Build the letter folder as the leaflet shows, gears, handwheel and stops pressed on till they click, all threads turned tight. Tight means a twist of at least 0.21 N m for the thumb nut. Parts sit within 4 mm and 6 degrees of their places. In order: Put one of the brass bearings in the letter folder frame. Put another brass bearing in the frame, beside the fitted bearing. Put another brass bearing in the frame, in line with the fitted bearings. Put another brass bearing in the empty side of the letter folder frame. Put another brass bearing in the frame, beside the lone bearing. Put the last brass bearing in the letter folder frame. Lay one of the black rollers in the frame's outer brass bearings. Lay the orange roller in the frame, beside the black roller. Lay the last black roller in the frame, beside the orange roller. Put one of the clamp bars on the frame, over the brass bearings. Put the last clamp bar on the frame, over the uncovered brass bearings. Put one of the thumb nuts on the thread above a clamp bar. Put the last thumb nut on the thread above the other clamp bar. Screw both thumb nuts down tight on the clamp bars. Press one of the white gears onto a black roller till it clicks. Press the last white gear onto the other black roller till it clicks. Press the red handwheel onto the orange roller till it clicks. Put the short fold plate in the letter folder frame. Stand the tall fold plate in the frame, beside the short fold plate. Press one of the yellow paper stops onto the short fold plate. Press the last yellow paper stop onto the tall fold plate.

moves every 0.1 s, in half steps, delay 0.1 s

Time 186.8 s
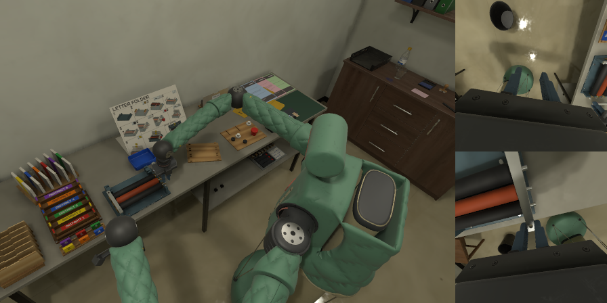C547 R448791461500600499577500564015e535719553 L444740340501600499460501592038e506717236

R503516499
hold
hold
hold
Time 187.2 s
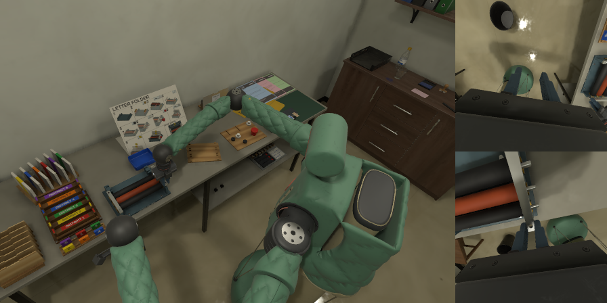C547 R448792461500600500577501564015e535721553 L444740340501600499460501592038e507717235

hold
hold
hold
R506494502
hold
